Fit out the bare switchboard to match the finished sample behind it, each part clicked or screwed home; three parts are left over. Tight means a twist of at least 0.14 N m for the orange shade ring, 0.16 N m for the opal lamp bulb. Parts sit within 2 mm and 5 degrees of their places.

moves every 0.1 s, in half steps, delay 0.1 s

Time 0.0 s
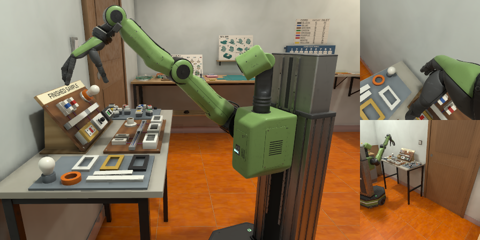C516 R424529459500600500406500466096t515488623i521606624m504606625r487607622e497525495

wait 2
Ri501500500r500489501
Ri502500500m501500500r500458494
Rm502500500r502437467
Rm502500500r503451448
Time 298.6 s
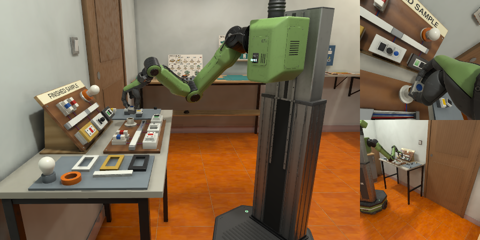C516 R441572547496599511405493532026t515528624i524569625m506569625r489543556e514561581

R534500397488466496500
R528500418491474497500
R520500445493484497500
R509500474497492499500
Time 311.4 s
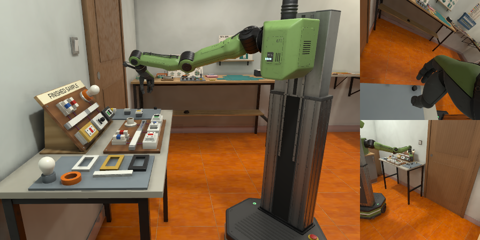C516 R447570635500600495548505588042t515518624i523575626m507575625r490540566e508525604

B501500504
B501500518
R501498497 B501500535
B500500544
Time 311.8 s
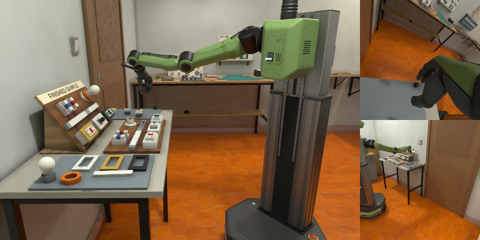C516 R444570629500600494545505589042t515518624i523575626m507575625r490540566e507525601

B500500541
B500500528
hold
R502500506
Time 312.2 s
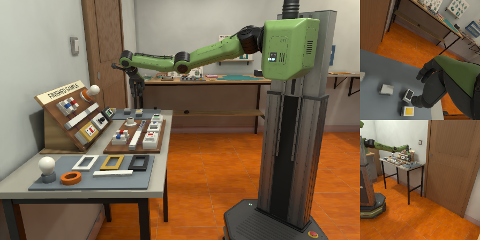C516 R436569609500600495535505594042t515518624i523575626m507575625r490540566e502525587

R501500504
hold
hold
R506532498504500499500t500502501i500498500m500498500
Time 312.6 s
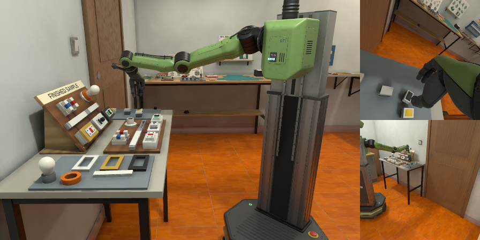C516 R436569610500600495535505593042t515518624i523575626m507575625r490540566e502525588

R513564501509502499500t500505500i500497500m500497500
R513578498509502499500t500502500i500498500m500498500
R509574496
R507556495501500502500
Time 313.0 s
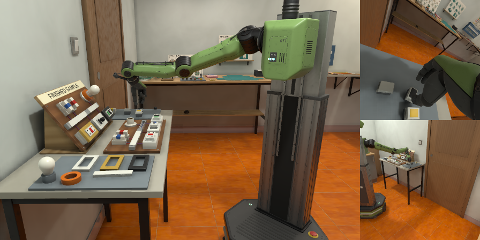C516 R439583610501600500536500593037t515521624i523573626m507573625r490540566e503530586

R503536498
R502516499
R500506500
R500500500
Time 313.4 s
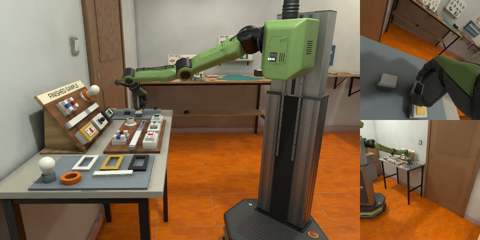C516 R439590610501600500536500593037t515521624i523573626m507573625r490540566e504533584

hold
Ri500499500
Rt500504499i500497499m500498499
R500498500t500501500i500499500m500499500
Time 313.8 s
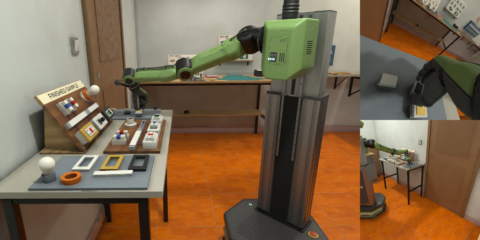C516 R439590610500600500536500593037t515521624i523572626m507573625r490540566e504533584

Rt500504500i500498500m500498500
Rt500499500i500501500m500500501
Rt500499500
hold
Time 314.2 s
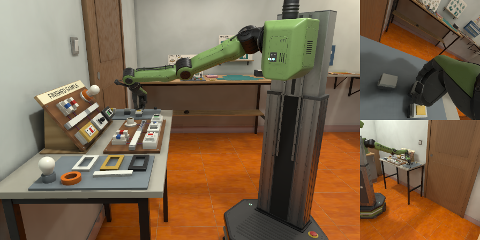C516 R439589610500600500536500593033t515523624i523571625m507571625r490540566e504532584

Rt500501500i500499500m500498499
Rt500504500i500496500m500494499
Rm500495500
Rt500503500i500496500m500496500
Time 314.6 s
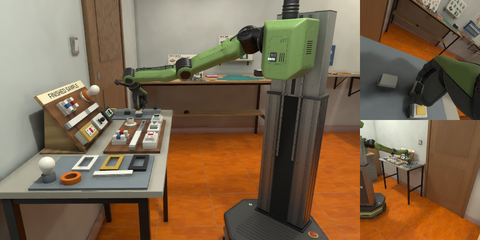C516 R439589610500600500536500593030t515524624i523569625m507568625r490540566e504532584

Rt500501500i501500500m500499500
Rt501512498i500495499m499495498r500500499
Rt502523494i499490498m499490496r500500497
Rt502528490i498487496m499487494
Rt502526491r500500497
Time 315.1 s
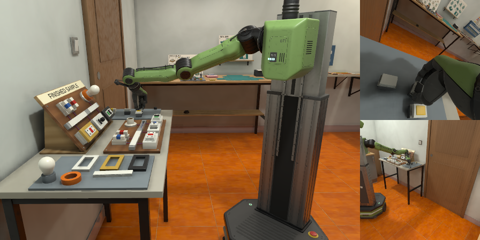C516 R439589610500600500536500593027t515526624i524568625m506567625r490540564e504532584

R498476501t502527491i498485496m500485495r500500497
R495446506500498500500
R491426508503490501500r500500497
R493424507508480502500
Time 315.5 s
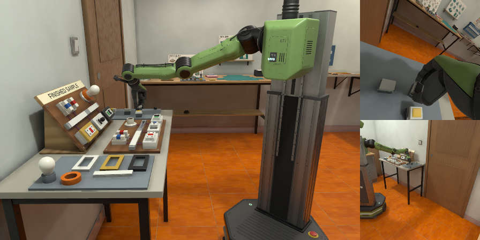C516 R438582611501600500535499594026t515526624i523567625m507567625r490540560e504531586

R496446501514466500500i498487496m499486494r500501497
R497474492519454496500t502526491
R501494480520448494500t502525492m499487495
R505500468519446492500i499488496r500501499
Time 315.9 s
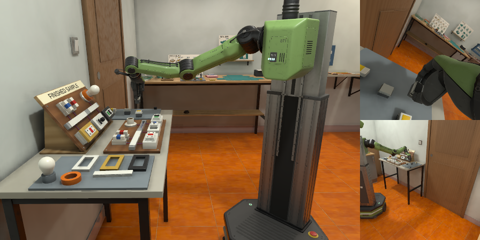C516 R437572611500599512507488599026t515526624i523567625m507567625r490541557e507534593

R508502451516444491500
R510500437512442489500r500501499
R514500425509442489500t503526491r500501499
R517500415507444488500
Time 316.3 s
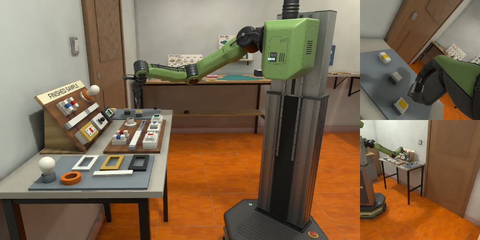C516 R439572600499597523464478591026t515526624i524567625m507567625r490542556e514541600

R523500402502444489500t503527491i498487497m499486495
R528502392499442488500
R532500384498444489500
R537500380493446490500
